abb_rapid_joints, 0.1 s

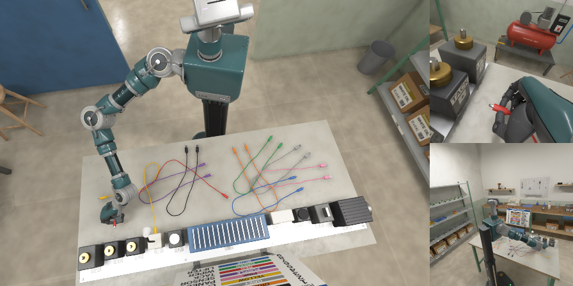R joints 51 49 -82 79 19 -64 138, 615 -346 36, 40 12 -91, 27 -96 0, 2, tips 18 34 106, 19 57 108, 7 45 63, -10 43 56, -22 42 51. Torso joints 807. Base. Camera 597 105 1142, -38 -6 -92, -18 98 1
MoveAbsJ [50.5,48.9,-82.1,78.7,19.1,-63.6,138.3], vmax, fine, tool0;
g_MoveTo 1.6;
Set_thumb [18.2,34.2,106.5];
Set_index [18.7,56.7,108.3];
Set_middle [6.6,44.9,62.7];
Set_ring [-10.1,43.4,55.9];
Set_little [-21.8,41.7,50.8];
Set_torso [807.0];
Set_base [0.0,0.0,0.0];

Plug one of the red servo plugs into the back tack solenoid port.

MoveAbsJ [51.1,47.7,-82.1,76.9,19.4,-62.9,136.6], vmax, fine, tool0;
g_MoveTo 0.0;
Set_thumb [18.9,40.2,103.9];
Set_index [19.6,50.8,105.5];
Set_middle [6.6,44.4,62.7];
Set_ring [-10.4,43.1,55.4];
Set_little [-21.4,41.7,50.8];
Set_base [-0.1,0.0,0.0];
